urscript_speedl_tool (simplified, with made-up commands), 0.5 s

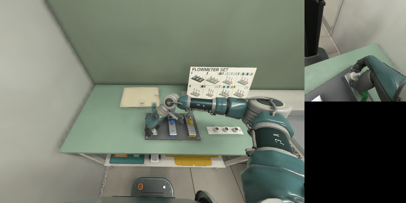R 7 568 251, 0 100 0, -88 0 -47, 20, tips 15 27 124, 24 62 125, 6 63 124, -10 42 56, -22 42 51. Base. Camera 1478, 0 77 64, 100 0 0

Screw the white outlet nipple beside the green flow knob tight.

speedl(in_tool([-0.001, 0.001, 0.000, -0.01, 0.01, 0.50]), a=5)
rq_move(177)
set_thumb([-0.001, -0.020, 0.001])
set_index([0.003, 0.017, 0.001])
set_middle([0.000, 0.016, 0.001])
set_ring([0.000, -0.002, 0.002])
set_little([0.000, 0.000, 0.000])
set_base([0.000, 0.000, 0.000])
